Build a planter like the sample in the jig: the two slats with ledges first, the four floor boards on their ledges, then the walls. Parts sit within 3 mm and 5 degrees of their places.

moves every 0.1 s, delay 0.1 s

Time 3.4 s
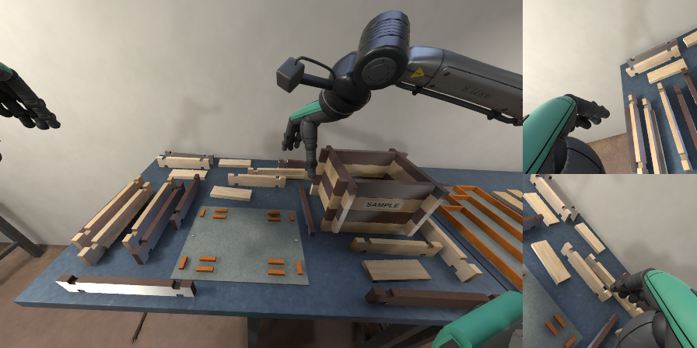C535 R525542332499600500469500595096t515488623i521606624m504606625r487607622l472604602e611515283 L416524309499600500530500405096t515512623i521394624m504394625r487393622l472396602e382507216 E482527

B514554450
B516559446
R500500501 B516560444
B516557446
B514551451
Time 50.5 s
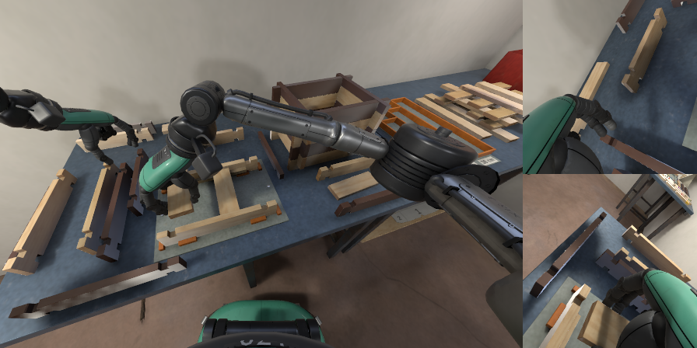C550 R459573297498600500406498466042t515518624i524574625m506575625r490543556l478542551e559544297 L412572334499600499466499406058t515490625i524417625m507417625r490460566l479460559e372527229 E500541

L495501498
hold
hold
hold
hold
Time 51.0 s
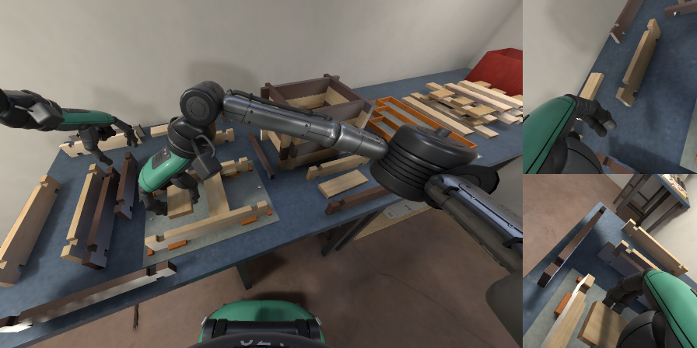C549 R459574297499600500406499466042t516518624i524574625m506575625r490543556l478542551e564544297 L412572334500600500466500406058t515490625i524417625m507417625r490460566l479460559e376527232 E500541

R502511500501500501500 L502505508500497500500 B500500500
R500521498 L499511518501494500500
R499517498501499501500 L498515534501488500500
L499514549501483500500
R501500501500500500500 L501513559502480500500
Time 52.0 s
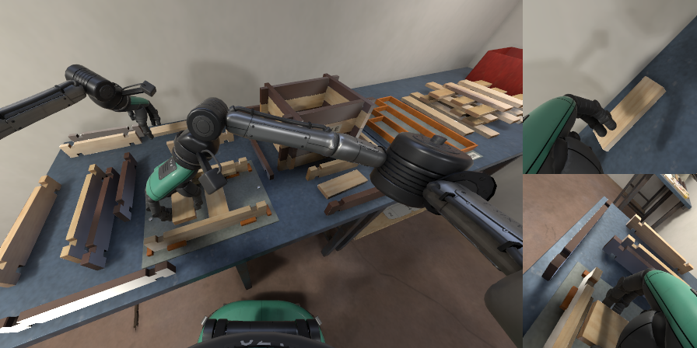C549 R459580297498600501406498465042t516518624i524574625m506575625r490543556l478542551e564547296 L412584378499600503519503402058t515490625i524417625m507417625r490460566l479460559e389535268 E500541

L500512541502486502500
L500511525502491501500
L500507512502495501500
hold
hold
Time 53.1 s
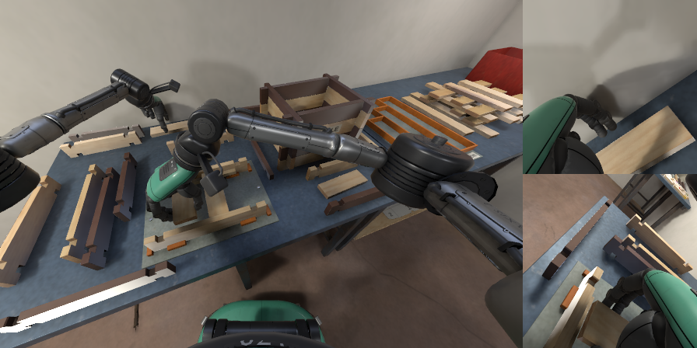C549 R459580297496600503406498465042t515518624i524574626m506575625r490543556l478542551e564547296 L411593394497600505538505407053t515487625i524419625m507419625r490460566l479460559e407539285 E500541

R501505499 L501508500t500496500i500505500m500505500
R501505498 Lt500496500i500505500m500505500
R501505498499500500500 Li500505500m500505500
R500507500498500499500 Lt501500500i500501500m500501500
R499509501497499499500 Lt501491499i499504500m500504499r500500499
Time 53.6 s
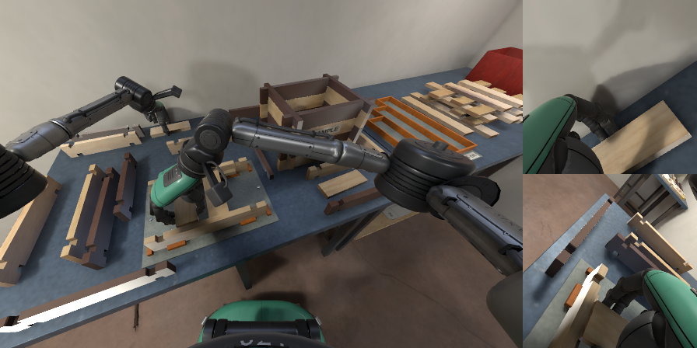C549 R460583296495600504406496466042t515518624i524574626m506575625r490543556l478542551e566549295 L412596394498600505538505407044t515485625i524425626m507425626r490460566l479460559e408541285 E500541

R499510501497499499500 Lt501482497i499508499m499508498r500500497l500500497
R500508501498500499500 Lt502475495i499511498m499511497
R500504500 Lr500500497
Lt502475494i499512497m500512496r500500497l501499498
Ll501499498
Lr500500497l501499498
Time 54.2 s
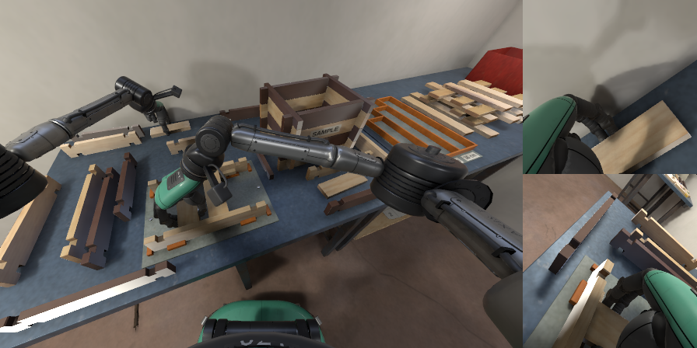C549 R460587297497600500406497466042t515518624i524574626m506575625r490543556l478542551e565551295 L412596394498600504538505407041t514483624i524427625m507427625r490460560l479459554e408541285 E500541

Rt501518497i499491499m499492498 Lt502475495l500500498
Rt500506499i500497499m500497499 Lr500499497l500500498
Rt500499500i500501500m500501500
Rt500499500i500501500 Lr500499498l500499498
R499500500t500498500i500502500m500502500
R498500500500500498500t500498500i500502500m500502500
R498500500501500495500t500496500i500504500m500504500 Lr499499499
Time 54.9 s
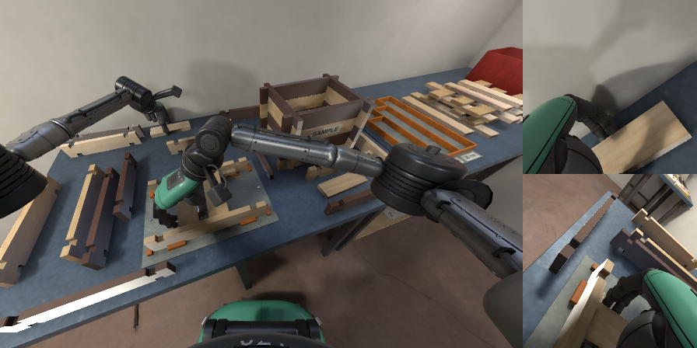C549 R460587297497600500406497466046t515516624i524576626m506577625r490543556l478542551e565551295 L412596394498600504538505407041t514483624i524427625m507427625r490459557l478459552e408541285 E500541

R498498500503500491500t500497500m500503500
R498496500505500487500i500504500
R498495500506500485500
R500495501505500485500
R507497503503500491500
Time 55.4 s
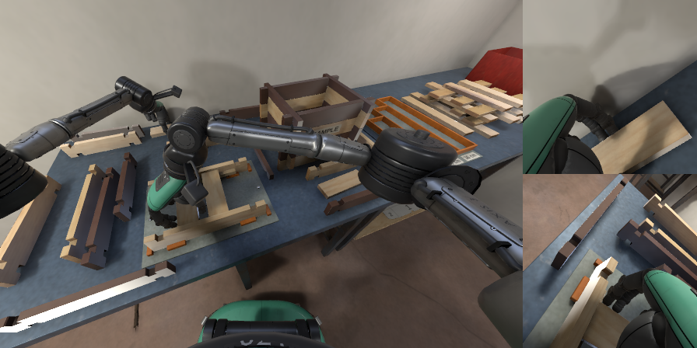C549 R459586296515599506407516466054t515512624i524581626m506580625r490543556l478542551e556544297 L412596394498600504538505407041t514483624i524427625m507427625r490458556l478458551e408541285 E500541

R513499505r500499502l500499501e508493502
R514500505
R510498504500500500500l500500501
R503492501m500499500r500500501l501500501
R498486500
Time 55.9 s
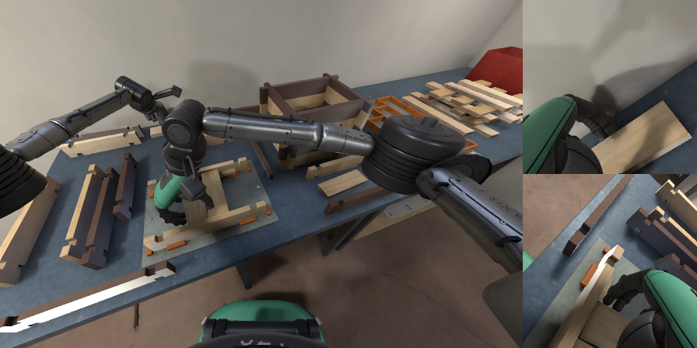C549 R464585298522597509409524467054t515512624i524581626m506581625r490542557l478541552e557540298 L412596394498600504538505407041t514483624i524427625m507427625r490458556l478458551e408541285 E500541

R497489499
R499496500t500501500i500499500r500500502l500499503
Rl500499504
Rr500497504l500499503
Rr500497504
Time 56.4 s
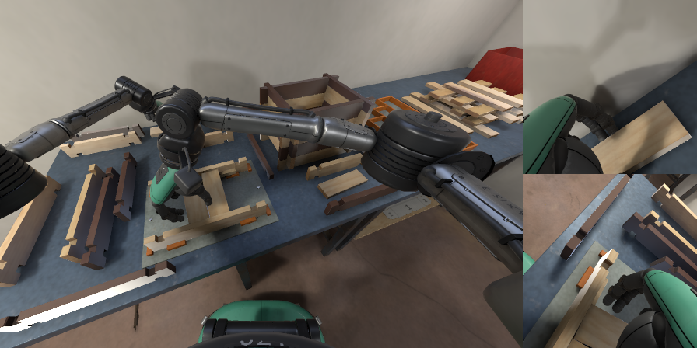C549 R464581298523597509409524467053t515512624i524581626m506580625r490542560l478540555e557538298 L412596394498600504538505407041t514483624i524427625m507427625r490458556l478458551e408541285 E500541

Rl500500502
Rr500500502
R500501500
Rr500501501l501500502
Rr500501501
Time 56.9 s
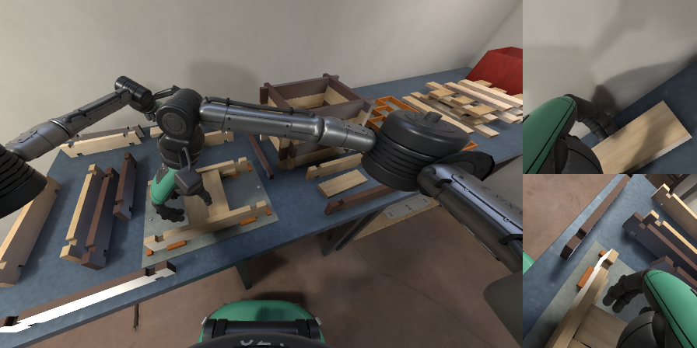C549 R464581298523597509409524467053t515513624i524581626m506580625r490539564l478540558e557539298 L412596394498600504538505407041t514483624i524427625m507427625r490458556l478458551e408541285 E500541

Rr500501501
Rr500501501
R497499507500499500500r500500501
R491498520500498500500
R485498531500497500500
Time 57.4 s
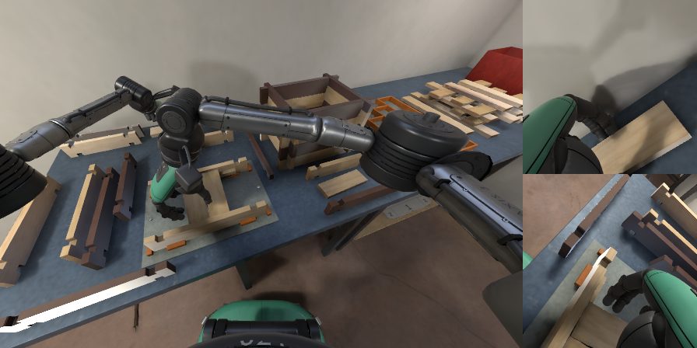C549 R463581300523597509409524466053t515513624i524581626m506580625r490540566l479540559e556539298 L412596394498600505538505407041t514483624i524427625m507427625r490458556l478458551e408541285 E500541

R482499536500497499500e474488499
R484503534501497499500e475482499
R488507527501498500500e481485498
R493509516501498501500e489492498
R497509507
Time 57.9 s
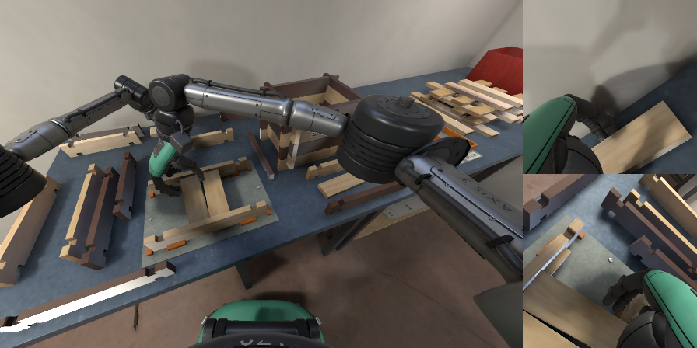C549 R455583316523597510411525462053t515513624i524580626m506580625r490540566l479540559e544533297 L412596394498600504538505407042t514483624i524427625m507427625r490458556l478458551e408541285 E500541

R501507502501501500500
R505503502500504500500
R507500503500504500500
R506500503500503501500
R502496501500502500500
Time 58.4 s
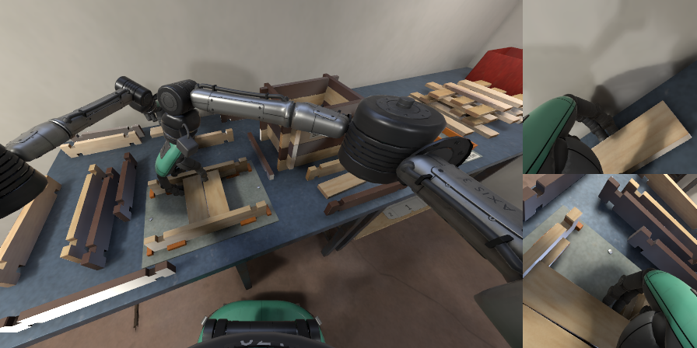C549 R457585318523597510410525465053t515513624i524580626m506580625r490540566l479540559e545533297 L412596394498600504538505407041t514483624i524427625m507427625r490458556l478458551e408541285 E500541

R499488500
R498486499
hold
R500498500
hold
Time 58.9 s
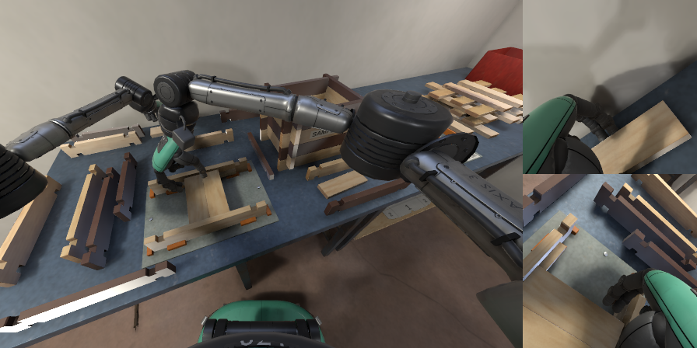C549 R457581318523597509409525466053t515513624i524580626m506580625r490540566l479540559e545531297 L412596394498600504538505407041t514483624i524427625m507427625r490458556l478458551e408541285 E500541

hold
R506492498500500501500t500495500i500506500m500506500 L499490500
R515485496499500502500t500489500i500511500m500512500 L500479499
R532486492499500503500t500484500i500516500m500516500 L507472494501504500500
R547493488498499504500t500487500i500512500m500512500e555502502 L516473486501509500500
R559497487497499506500e568505496 L525472476500515500500e475489482
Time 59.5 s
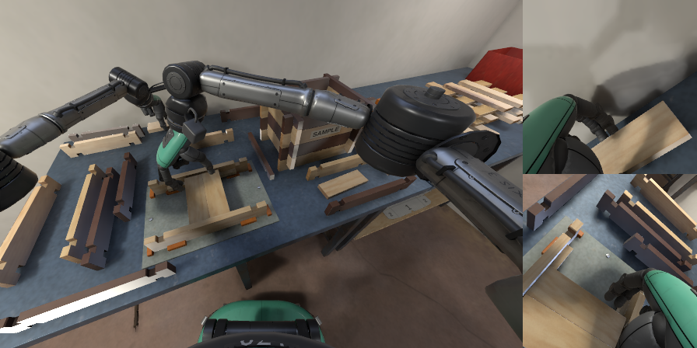C549 R464577316521597509409522466074t515503625i524592626m506592626r490540566l479540559e554531298 L413589393498600505536505407041t514483624i524427625m507427625r490458556l478458551e406538283 E500541

R565499488497499506500 L534474468500520500500
R567499491497499506500m500501500 L540483462499524500500
R568501493496499506500 L543492459499526500500
R568501498496499506500e561508468 L544497458499527500500
R568501502496499506500e555505464 L545498458499527499500
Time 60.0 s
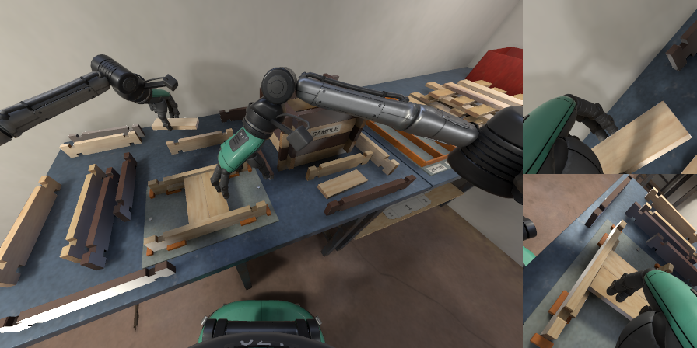C549 R497576312509599506408510463088t515495624i524598626m506598626r490540566l479540559e591535291 L430579377499600506500506400041t514483624i524427625m507427625r490458556l478458551e393535273 E500541

R567502506496499507500e547504463 L545498459499527499500
R567504509496499507500e539504463 L545499458499527500500
R567507513496498506500e531503466 L545500458499527500500
R566510517496498506500e523502471 L545499459499527499500
R565512520496499506500e515502479 L545500459499527499500t503475494m499511497r500499499
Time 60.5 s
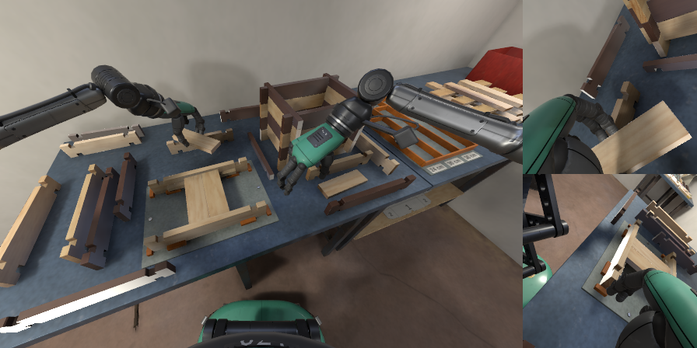C549 R532577316496600501408497461088t515495624i524598626m506598626r490540566l479540559e615537272 L454578355501600506453506412041t514483624i524427625m507427625r490458556l478458551e387535265 E500541

R563512523497499506500e509502487 L545500459499527500500
R558512525497499505500 L545500459499527500500
R551512524497499505500 L544501460499526500500
R537511519 L539502464499524499500e509502511
R523510512499500502500 L533505469499521499500e509502511
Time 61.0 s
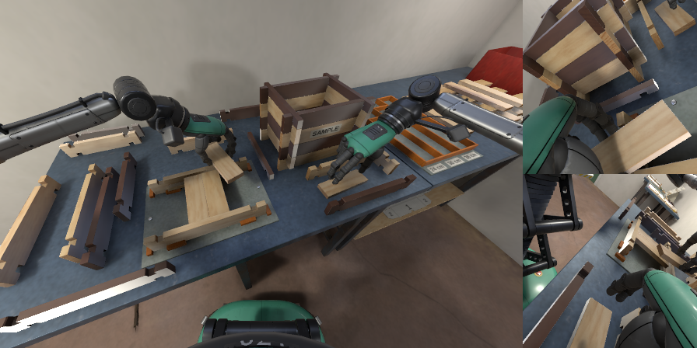C549 R563583327485599495410484460088t515495624i524598626m506598626r490540566l479540559e619539266 L477578333503600504417505445041t515483624i524426625m506427625r490457556l478458551e389537267 E500541

R511506506 L523506478499514500500
L514507487499508500500
L505505495
L501502498
hold
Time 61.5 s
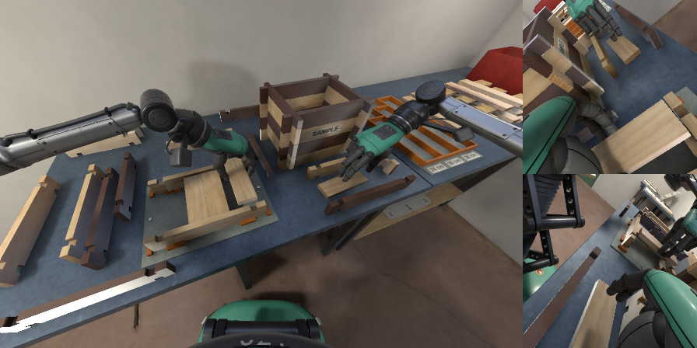C549 R569586331483598494410482460088t515495624i524598626m506598626r490540566l479540559e618540267 L488581323504600502406504465041t515483624i524426625m506426625r490457556l478458551e392538271 E500541

hold
L500499500503501500500
L500499499505503500500
L500502499504502500500
L500505499
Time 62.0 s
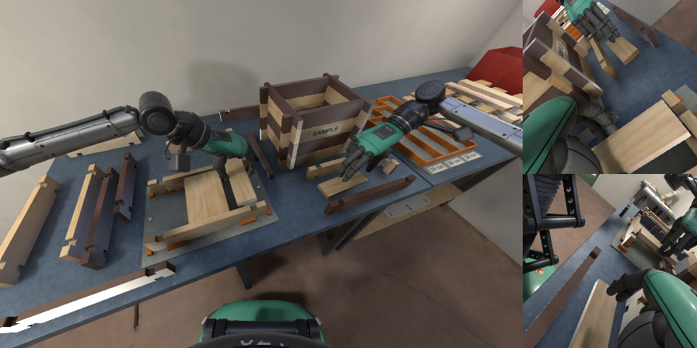C549 R569586331483598494410482460088t515495624i524598626m506598626r490540566l479540559e618540267 L488581323504600506406506467041t515483624i524426625m506426625r490457556l478458551e391538270 E500541

L500506499
L500505498t501476495i499513498
L500508499498500499500
L499511501497500498500
L499511501497500499500
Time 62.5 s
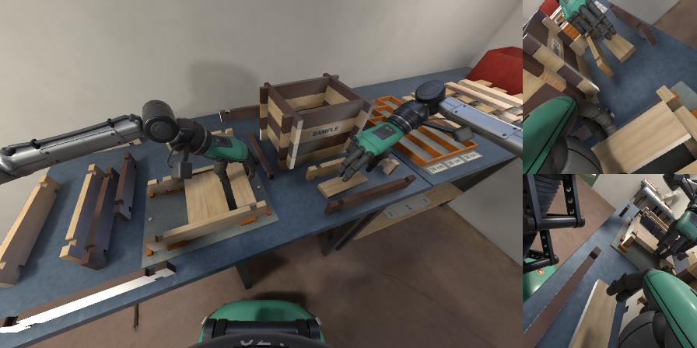C549 R569586331483598494410482460088t515495624i524598626m506598626r490540566l479540559e618540267 L488585322505600505406506467041t514483624i524427626m506426625r490457556l478458551e391539269 E500541

L500509501498500499500
L500505500
hold
hold
L500501500
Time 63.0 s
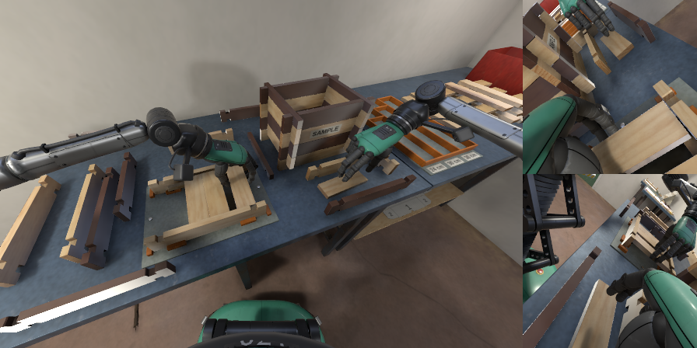C549 R569586331483598494410482460088t515495624i524598626m506598626r490540566l479540559e618540267 L488588323506600503406507467041t514483624i524427626m506426625r490457556l478458551e391541269 E500541

Lt502481497i499509498m500509498
L500500500t500494499i500503499m500503499
Lt500501500i500499500m500499500
Lt500501500i500499500m500499500
L501500500499500501500t500502500i500498500m500498500
L501500501498500505500t500502500i500498500m500498500
L502500501497500509500t500504500i500494500m500495500r500501501l500501501
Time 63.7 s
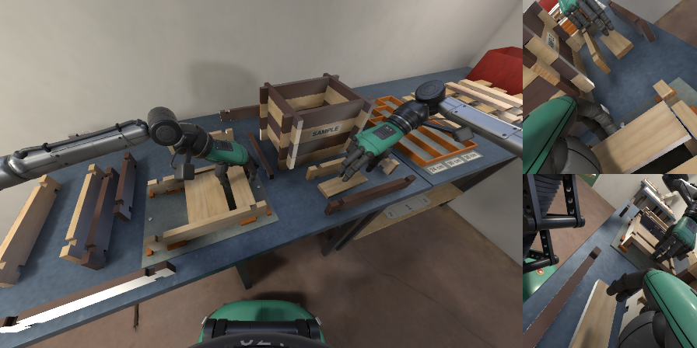C549 R569586331483598494410482460088t515495624i524598626m506598626r490540566l479540559e618540267 L488588323504600502406505467047t514486624i524424626m506424626r490457556l478458551e392541270 E500541

R500500500 L503499501496500512500t501502500r500503503l501502503
L502497501495500515500t501500500i500497500r500502506l501502505
L502495500494500516500
L500495500495500515500i499500500r500500503
L494497497497500509500r500500502l500500502
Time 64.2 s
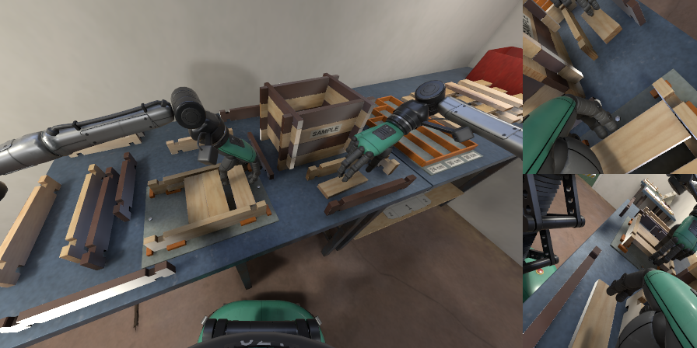C549 R569586331483598494410482460088t515495624i524598626m506598626r490540566l479540559e618540267 L489587323480598493408479468053t515487624i524419626m506419626r490460562l479461556e400538279 E500541

L488499495r500500502e494494496
L487499495r500500502l500500502
L491498497r500500502
L497492499r500500502l500500502
L501487501r500500502
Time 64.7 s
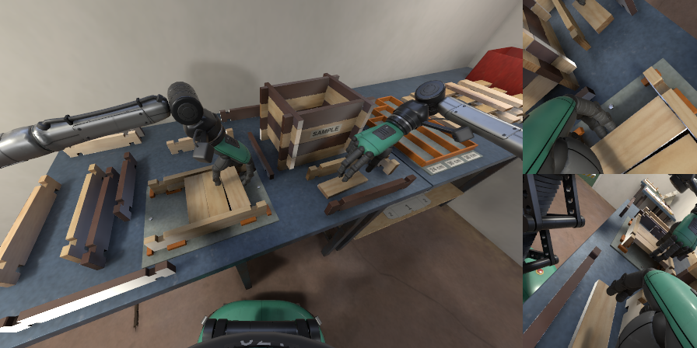C549 R569586331483598494410482460088t515495624i524598626m506598626r490540566l479540559e618540267 L484586321475596491409474468053t515487624i523419626m506419626r490460564l478461558e400536279 E500541

L502489501
hold
Ll501500500
hold
R500501500
R501506502501500499500
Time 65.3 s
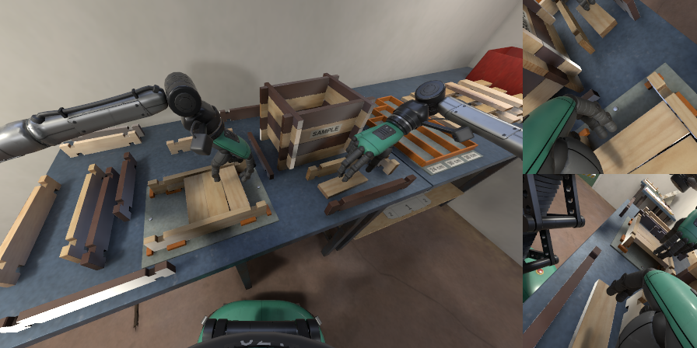C549 R569586331483598494410482460088t515495624i524598626m506598626r490540566l479540559e618540267 L484582321475596491409474468053t515487624i523419626m506419626r490460566l479461560e400534280 E500541

R502512504502500498500
R501513503
R500510500
R500507499
R499505499
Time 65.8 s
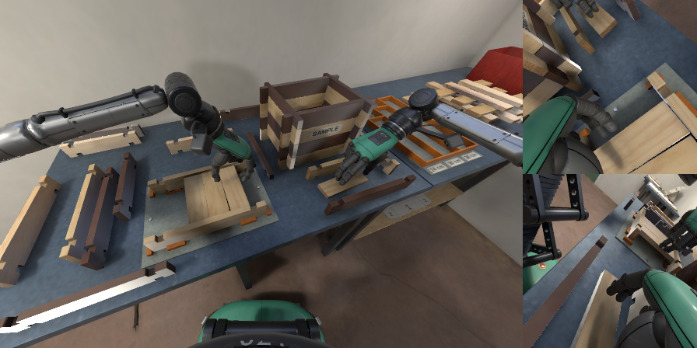C549 R570592332485599496410485460088t515495624i524598626m506598626r490540566l479540559e617542267 L484582321475596491409473468053t515487624i523419626m506419626r490460566l479461560e400534279 E500541

R493502497
R485500493
R476500489
R470500486e502499498
R466499485e501498499
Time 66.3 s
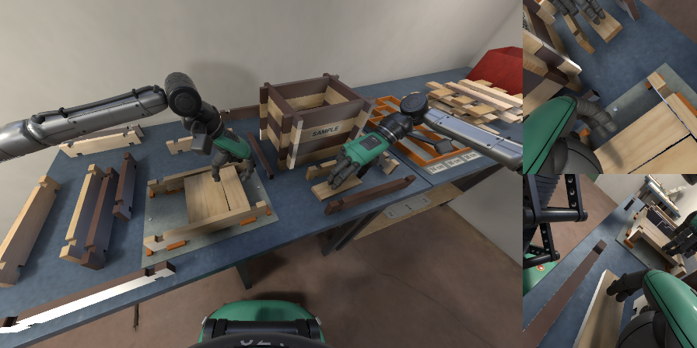C549 R562593328485599496410485460088t515495624i524598626m506598626r490540566l479540559e617543267 L484582321475596491409473468053t515487624i523419626m506419626r490460566l479461560e400534280 E500541

R464499484
R465500484
R468500485
R474499488
R480499491
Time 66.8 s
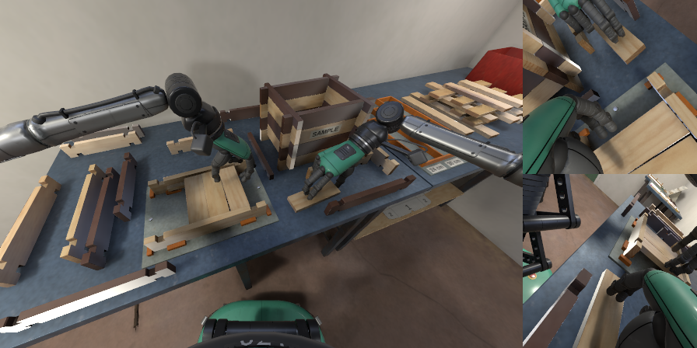C549 R544593320485599496410485460088t515495624i524598626m506598626r490540566l479540559e617543267 L484583321475596491409473468053t515487624i523419626m506419626r490460566l479461560e400535280 E500541

R490497496
R499494500
R502488501
R501484500
R500488500
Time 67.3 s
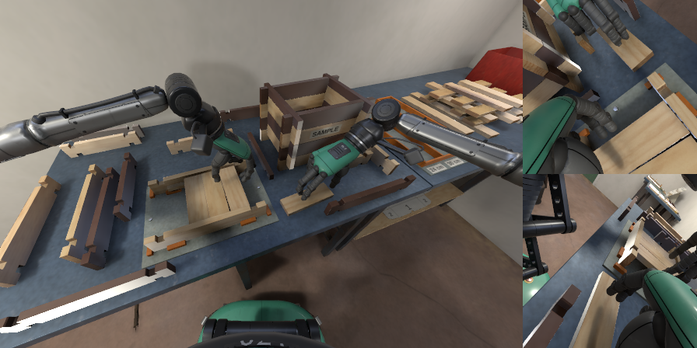C549 R541589319485599496410485460088t515495624i524598626m506598626r490540566l479540559e617543267 L484583321475596491409473468053t515487624i523419626m506419626r490460566l479461560e400535280 E500541

hold
hold
hold
R499494499500505500500t500506500i500496500m500495500 Lt500494500i500505500m500506500
R498487498500512499500t500511500i500490500m500489500 Lt500489500i500511500m500512500
R497484498501523498500t500512500i500490500m500489500e515487481 Lt500492500i500508500m500508500
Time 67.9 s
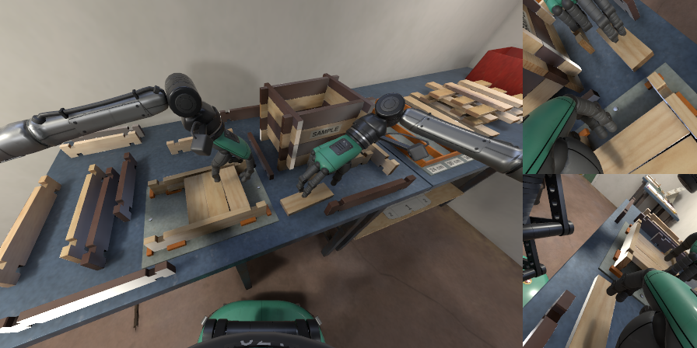C549 R541587319485599496409484462086t515497624i524597626m506597626r490540566l479540559e618542266 L484583321475596491409473468051t515486624i523420626m506421626r490460566l479461560e400534279 E500541

R495484497501533497500t500509500i500490500m500494500e518483475 Lt501494499i500503499m500503499r500500499
R493486496500540496500t500504500i500497500m500495500 Lt500501500i500503500m500502500r500499500
R492488496500543496500t500503500i500497500 Lt500497500i500504500m500503500r500500501
R493493496499543497500t500502500i500500499 Lt500499500i500501500m500501500r500500501
R493497496498542497500t500499500i500501500 Lt500500501i500501500m500501500
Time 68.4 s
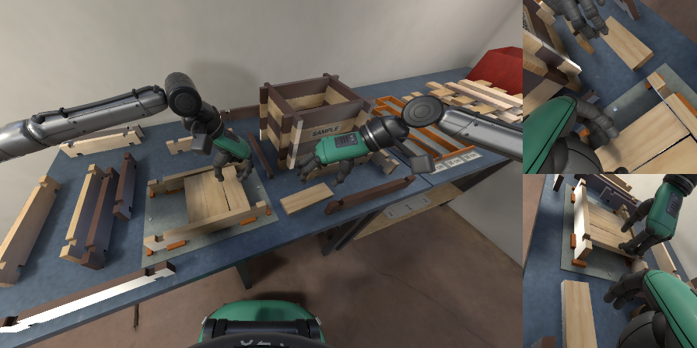C549 R538579318492600504405491529060t515509625i524585626m506584626r490540566l479540559e627534253 L484582321475596491409474468031t515477624i523431625m506431625r490460566l479461560e400534280 E500541

R493499497498541497500t500502500i500499500m500498500 Lt500499500i500501500m500501500
R493500498498542497500t500501500m500499500 Lt499500500i501500500m500501500
R494505499498538498500t500501500 Lt500498500i500501500
R495511499498531499500
R497520499499520499500e493507513
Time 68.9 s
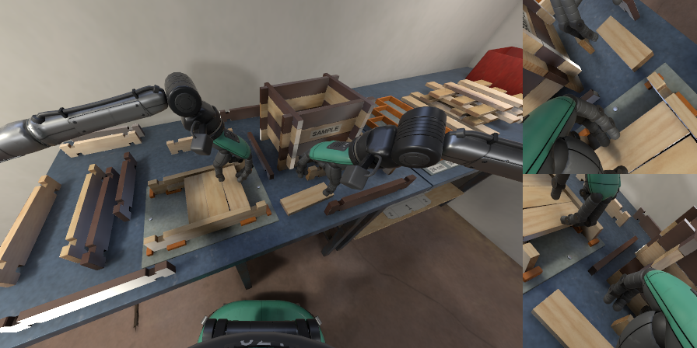C549 R535579316498600503442497581058t515511625i524584626m506583626r490540566l479540559e626534255 L484582321475596491409473468030t515476624i524431625m506432625r490460567l479461560e400534280 E500541

R498526500500510499500 Lt500499500
R499520500500504500500
R500509499
hold
hold
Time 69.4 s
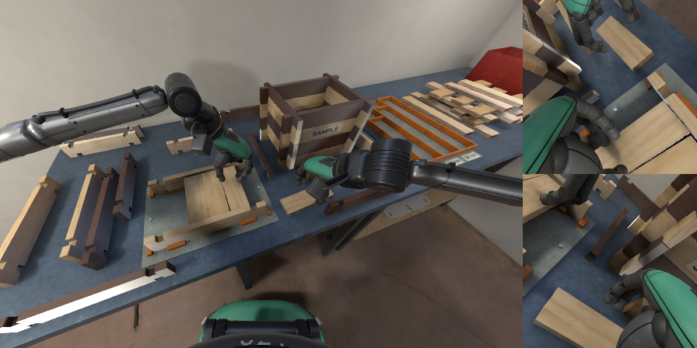C549 R534589316499600501459498591058t515511625i524584626m506583626r490540566l479540559e623538258 L484582321475596491409473468028t515475625i523432625m506432625r490460567l479461560e400534280 E500541

R500510499499500499500i500499500m500499500
R499519499t500504500i500495500m500495500
R499516499
R500508500500499500500t500504500i500495500m500494500
Rt500504500i500495500m500494500
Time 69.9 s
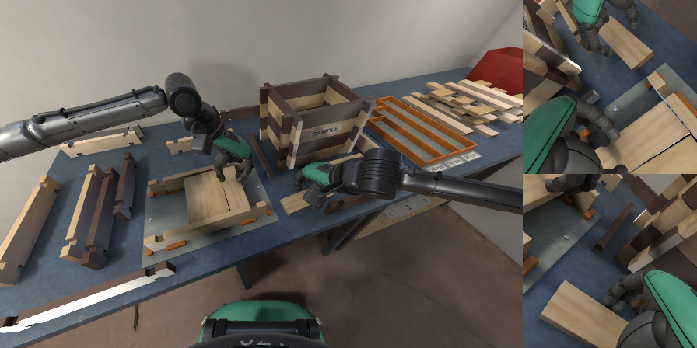C549 R534594315500600500459499591052t515513625i524580626m506579626r490540566l479540559e623540259 L484583321475596491409473468028t515475625i523432625m506432625r490460567l479461560e400534279 E500541

Rt500504500i500495500m500494500
R500500499t500504500i500494500m500497500
Rt500499500i500494500m500500499
Rt500505499i500498499m500496498
Rt501515498i499495499m500492498r500501498l500500498
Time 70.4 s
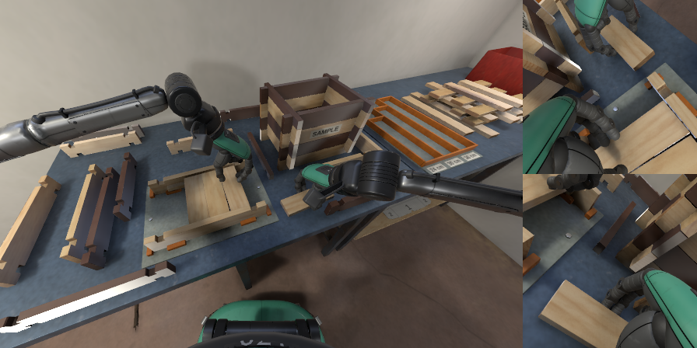C549 R534595315499600501459499591045t515515625i524574626m506575626r490540566l479540559e623540259 L484582321475596491409474468028t515475625i523432625m506432625r490460567l479461560e400534280 E500541

Rt502524495i499491498m500489497r500500497
Rt502525495i499490498m499489497l501500497
R500497500i499488498m499487497r500500497 L500499500
R500485500r500500497l501500498 L499495500
R499471500l500500498 L496491500
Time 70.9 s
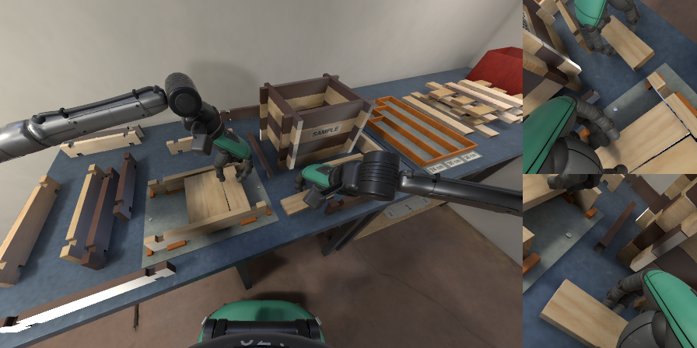C549 R534595315499600500459499591042t515517624i524573625m506573625r491540563l479540557e623540259 L484582321475596491409473468028t515475625i523432625m506432625r490460567l479461560e400534280 E500541

R493463499500497500500m500488496r500500497l500500498 L485489502501500499500
R484464499500493500500 L471489505501500497500
R470473497500486500500t501525495r499500497l500501498e487493523 L455491509502500495500
R457483496500480499500 L442492512502500494500
R448492495500475499500 L436493513502500493500
